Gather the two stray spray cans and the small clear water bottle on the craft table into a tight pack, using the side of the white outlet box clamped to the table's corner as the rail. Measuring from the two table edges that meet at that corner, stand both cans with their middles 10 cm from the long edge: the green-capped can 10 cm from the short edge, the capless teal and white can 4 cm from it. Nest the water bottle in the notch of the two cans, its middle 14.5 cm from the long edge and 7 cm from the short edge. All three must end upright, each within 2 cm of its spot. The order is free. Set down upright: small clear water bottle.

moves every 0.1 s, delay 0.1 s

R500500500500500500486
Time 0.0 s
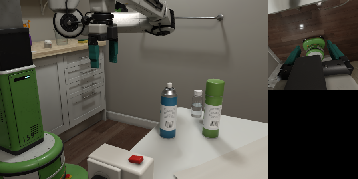C518 R474543449500600500451500413094e528510506

R506500495
R517499488
R529499481
R537499476
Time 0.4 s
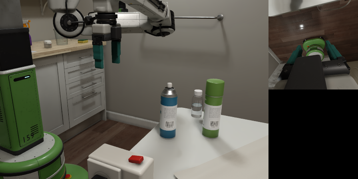C518 R479543446500600500451500413080e528511506

R543499474
R546498475
R548497479
R548496483
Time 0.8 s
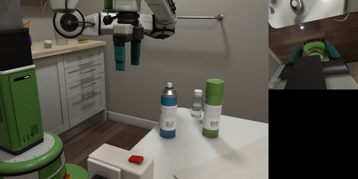C518 R497542436499600500451500413080e528513506

R549497486e500496504
R550499489e500493502
R545502493
R537505495
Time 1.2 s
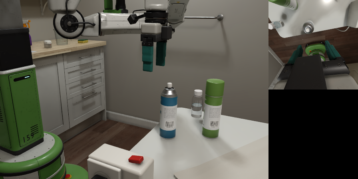C518 R517542430499600500451500413080e528512507

R527507497
R516509499
R507507501
hold
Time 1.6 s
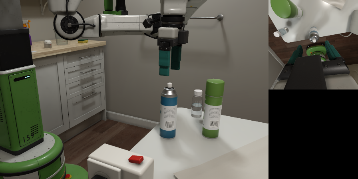C518 R527545430500600500451500413080e528513507

R500501500
hold
hold
R499513497e500504499
R499527495e499506502
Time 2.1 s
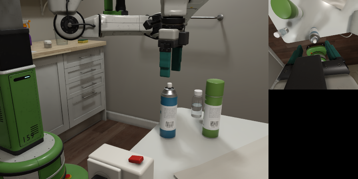C518 R527546429500600500451500413080e528514508

R500537496e499508505
R500538498e498507506
R500537500e498510507
R499527500500500500460e499502504
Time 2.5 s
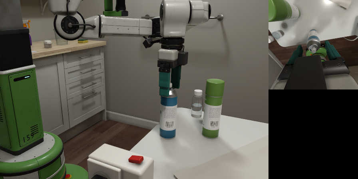C518 R527561428500600500451500413080e527517509

R499522501500500500460e499505504
R500512500500500500460e500503501
R500505500
R500502500500500500460
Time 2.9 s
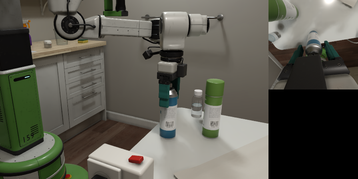C518 R527569428500600500451500413071e527519510

R500499500500500500460
R500500500500500500460
R500500500500500500490
R500500500500500500490
R500500500500500500490
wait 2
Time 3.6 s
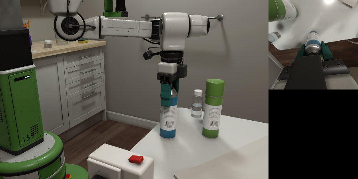C518 R527569428500600500451500413052e527519510

R498488497
R494476492
R485470481
R478473471
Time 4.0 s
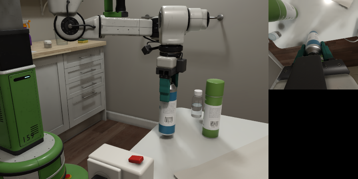C518 R525563426500600500451500413052e527517508

R472482462e506485459
R470491459
R468499457
R468503457
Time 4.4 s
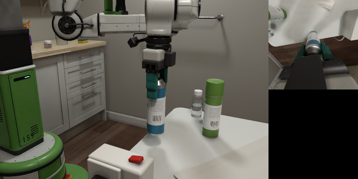C518 R514557410500600501451501413052e529511492

R469506458e496502454
R470508460e494500456
R475509465
R480509471
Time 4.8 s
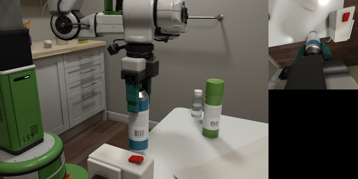C518 R501560393500600501451501413052e528512472

R487506480
R491505487
R496502494
hold
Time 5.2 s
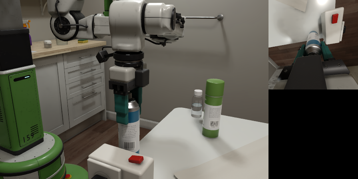C518 R496563385500600500451500413052e525514462

hold
hold
hold
R496502494
R493506488
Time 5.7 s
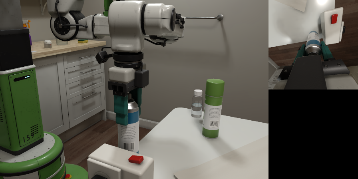C518 R496563385500600500451500413052e525514462

R493510488
R496511492
R498510496
R498508498499500500528
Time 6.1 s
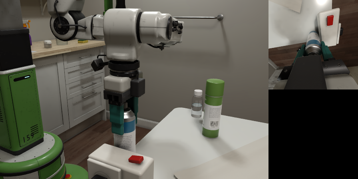C518 R494568381500600501451500413052e524516457

hold
R500501500
hold
hold
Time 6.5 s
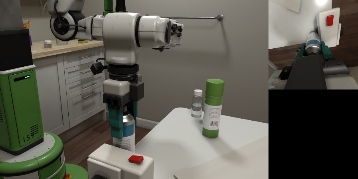C518 R493569380500600500451500413058e523517457

hold
hold
hold
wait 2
R502486499e500489499
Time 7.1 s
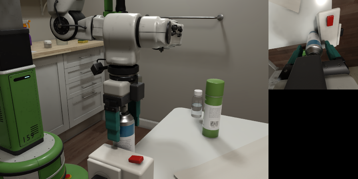C518 R493569380500600500451500413080e523518457

R507473497e500480498
R517467496
R528470497
R538474507
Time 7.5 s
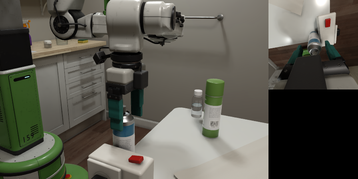C518 R497561379500600500451500413080e524512457

R543480517
R545486528e509490531
R543488533
R542491537
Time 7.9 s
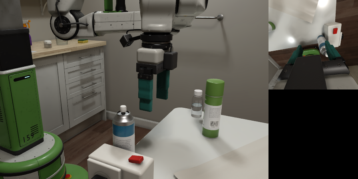C518 R514552385500600500451500413080e526507466

R541492537
R540493538e504496537
R540493538e502493536
R540493538
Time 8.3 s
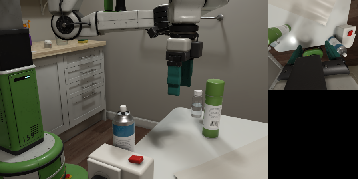C518 R531549401500600499451499413080e529506482

R541493537
R541495537
R540498536
R535500532e498496521
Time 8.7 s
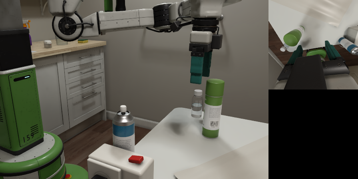C518 R548546416500600499451499413080e529505495

R529501527e499497514
R521501519e499502510
R514502512e500507505
R507501505
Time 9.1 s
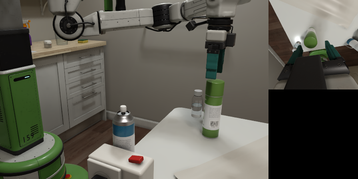C518 R560547428499600499451499413080e528505502

hold
R500500500
hold
hold
R499513499
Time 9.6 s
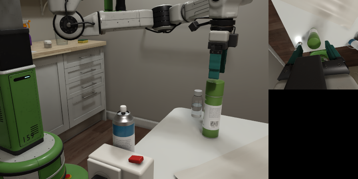C518 R562547429500600500451500413080e528506502

R499526499
R499536500
R499537500
R500534500
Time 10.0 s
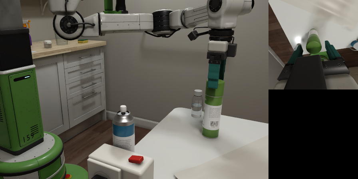C518 R562556429500600500451500413080e529512503

R500527500500500500460e499512502
R499518500500500500460
R499511500500500500460
R500506500
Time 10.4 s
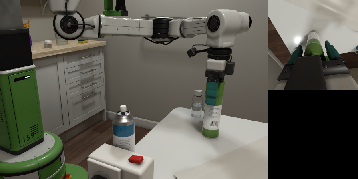C518 R562568429500600500451500413080e528518504

R500502500500500500460
R500500500500500500460
R500499500500500500460
R500499500500500500490
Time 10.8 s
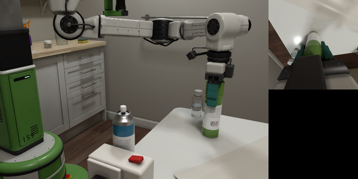C518 R562569429500600500451500413054e528519504

R500499500500500499490
R500499500500500499490
hold
hold
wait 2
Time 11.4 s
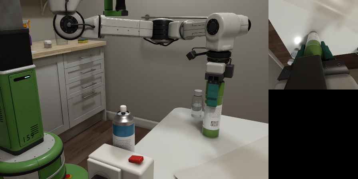C518 R562569429500600500451500413054e528519504

hold
hold
R499498500
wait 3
R497486497
R492473492
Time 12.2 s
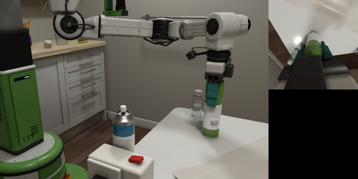C518 R562569429500600500451500413054e528519504

R481468480
R470472470e503486479
R462482462e503488472
R460490460e502493470
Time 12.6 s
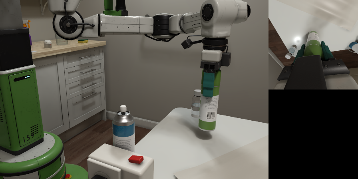C518 R555558421500600500451500413053e529513499

R458498458e501498467
R458500458
R458502458
R459504458
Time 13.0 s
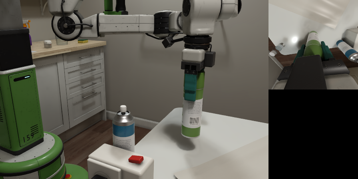C518 R538556404501600500451500413053e529512485

R459506458e494502460
R460507460e492503460
R464508465e491504463
R470510470e491506469
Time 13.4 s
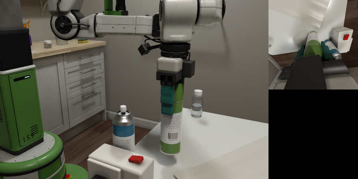C518 R521559387500600500451500413053e527513468

R479508479e493503478
R486506487e495503486
R493502495e498501494
R497500498
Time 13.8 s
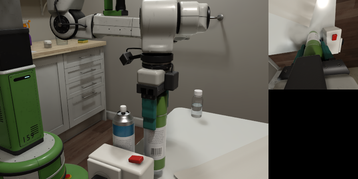C518 R511563378500600500452500413053e524515458

hold
hold
hold
hold
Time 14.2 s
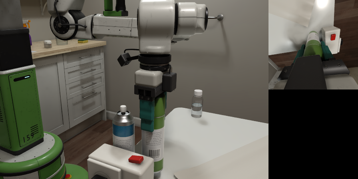C518 R511563377500600500451500413053e524515458

hold
hold
R501499501
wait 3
R494502495
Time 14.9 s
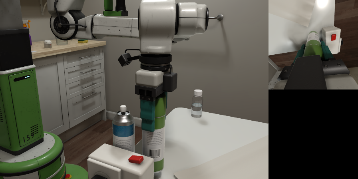C518 R511563377500600500451500413053e524515458

R489506490
R488510490
R492511493
R496510496
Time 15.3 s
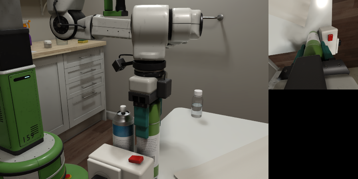C518 R507566374500600500451500413053e523517455

R498508498500500500529
hold
R500501500
hold
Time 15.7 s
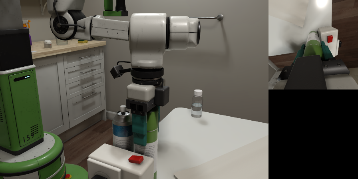C518 R506569373500600500451500413053e522519454

hold
hold
hold
hold
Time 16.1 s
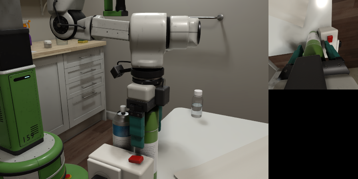C518 R507569373500600500451500413082e522519454

hold
hold
R501489499
R506478498
R517477494e500483498
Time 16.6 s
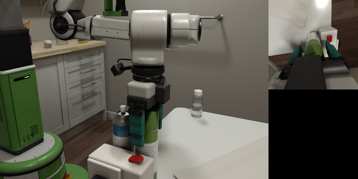C518 R507566373500600500451500413082e522518454

R529484493500500500470e499485496
R538491500e502492504
R540496512500498501500e505498512
R536502528500495501500e511502529
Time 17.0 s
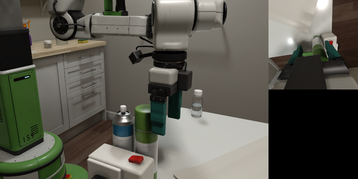C518 R520561372500600500452500412075e522512453

R530503541500491502500
R524505549500487502500
R520504551500485503500
R517505552500485503500e508507550
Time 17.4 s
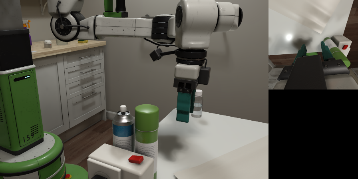C518 R532562389497600500465499406052e527515468

R517505553501484503500
R516504553501484503500
R517504553500484504500
R517502552500484504500e496508549
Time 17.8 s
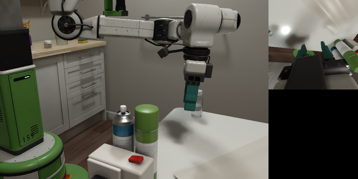C518 R539564411493600499487498401052e529519489

R518502552501484503500e494503547
R518502552501485503500e492502545
R520502552501484503500
R521500551501484504500e489499540
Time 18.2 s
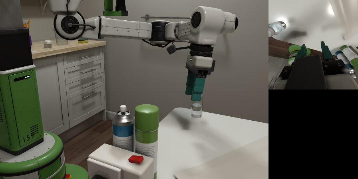C518 R546565433489599497510498401052e527521509

R521500550500484504500e488496538
R522501550500485503500e488503532
R522502548500486502500
R520502542500490502500
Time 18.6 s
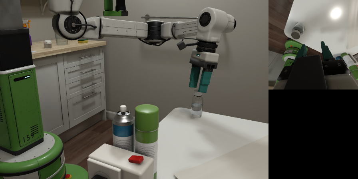C518 R555566454485599494532499405052e522521525

R517501536501494501500
R512502525
R508501516500499500500
R504500508
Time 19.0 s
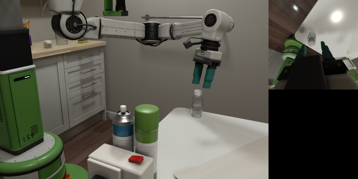C518 R562567467484598493539500408052e518523532

hold
hold
hold
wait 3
R499500498
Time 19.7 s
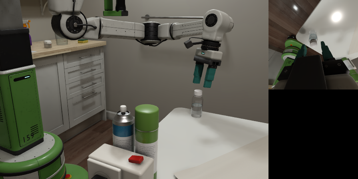C518 R562567468484598493540500408052e518523533

hold
hold
hold
R498508500
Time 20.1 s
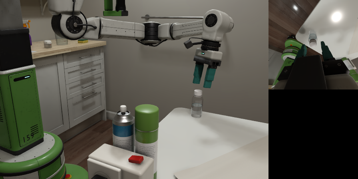C518 R562567468484598493540500408052e518523533

R496515499
R495519498
R496516498501500500460e498506501
R497512499500500500460
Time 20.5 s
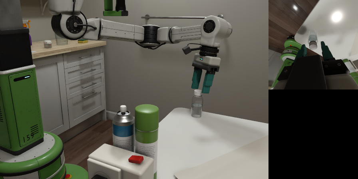C518 R561573467484598493540500408052e517527534

R499507500500500500460
R499504500
hold
R500500500500500500460
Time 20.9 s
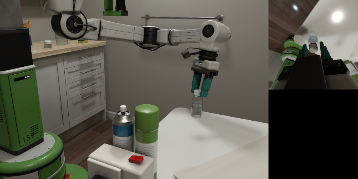C518 R560576467484598493540500408040e517528534

R500499500500500500465
hold
hold
hold
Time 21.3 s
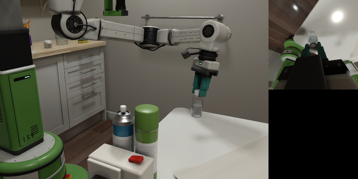C518 R560576467484598493540500408029e517528534

hold
hold
hold
hold
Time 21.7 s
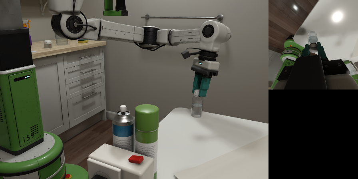C518 R560576467484598493540500408029e517528534

R500499501
hold
hold
hold
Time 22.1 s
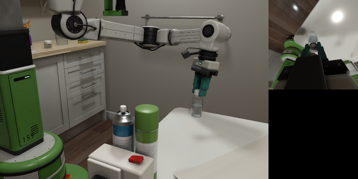C518 R560575467484598493540500408029e517528534

R498487497
R495474493e504482499
R486469480500498500500e506477496
R477474468500496500500e508490488
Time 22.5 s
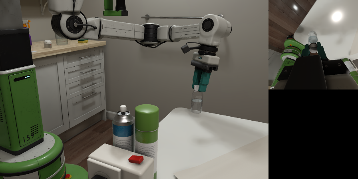C518 R559569465484599493540500408029e517525534

R471482459500492500500e509496483
R468490455500488500500e509499481
R468496454500485500500e509501479
R467499453499484500500e509504477
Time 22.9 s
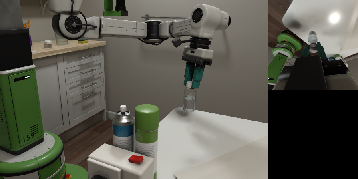C518 R547562448486599491552500415029e521521528

R467500454499484501500e509497477
R467501454500484501500e510494473
R468501454500484500500e510496468
R468502454500484500500e509500465
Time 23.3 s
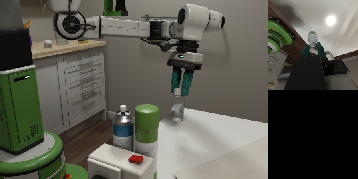C518 R533563429487599488570501429029e525520517

R468502454499485500500e508499462
R468503454499485500500
R468504455500487500500
R469506456500490500500
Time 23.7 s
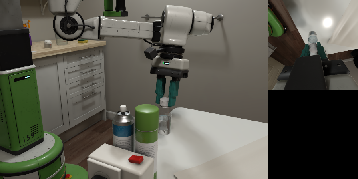C518 R520564410491599486584500446029e528520502

R473509460
R479510467499498500500
R486509477
R491507486
